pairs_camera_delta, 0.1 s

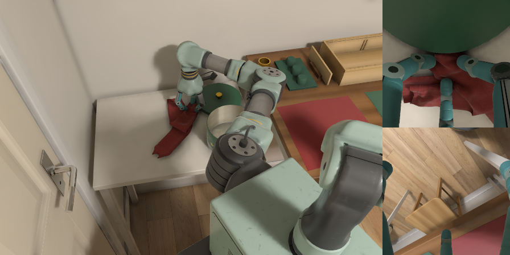R 464 165 799, 4 66 75, -49 -64 59, 142, tips 0 -82 147, 71 41 147, -71 41 147. L 1 -82 1221, 4 66 75, 77 46 -44, 33, tips 0 25 146, 22 -12 147, -21 -12 146. Base. Camera 884, -4 -66 -75

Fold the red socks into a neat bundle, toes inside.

R: position x=+0 y=+0 z=+0 | L: position x=+1 y=+1 z=+2 rotation rx=+0.0 ry=+0.1 rz=-0.1 grip=-4 thumb thumb_x=+0 thumb_y=-4 thumb_z=+0 index index_x=-4 index_y=+2 index_z=+0 middle middle_x=+2 middle_y=+1 middle_z=+1 | base forward=+0 left=+0 turn_left=+0.0
